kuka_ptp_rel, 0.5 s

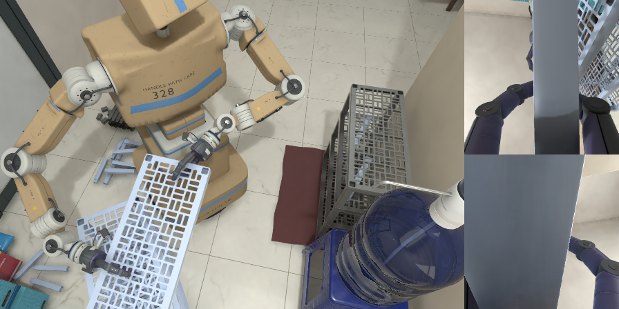R joints 18 63 -29 79 3 38 71, 536 -410 677, 81 59 -4, 16 -15 98, 43, tips 0 -30 146, 0 29 147. L joints 70 15 -94 110 3 -25 67, 369 -165 743, 28 -94 -18, -16 14 -98, 0, tips 0 6 144, 0 -8 145. Torso joints 233. Camera 872 -267 1588, -47 29 -83, 54 84 -1

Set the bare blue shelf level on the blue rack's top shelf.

R: PTP_REL {A1 -0.28, A2 0.11, A3 0.15, A4 0.68, A5 0.11, A6 -0.53, A7 0.03}
R: GRIP(42.6)
